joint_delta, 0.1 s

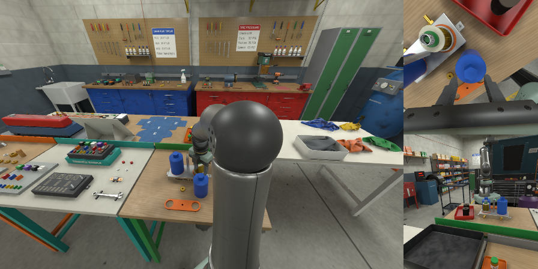R joints 31 6 9 120 -1 54 -130, 401 -149 181, 0 0 -100, -95 -32 0, 50. Torso joints 513. Base. Camera 7 102 695, 70 -46 -55, -54 -84 0

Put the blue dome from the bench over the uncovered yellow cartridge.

R499510499510498481503500 B500500500
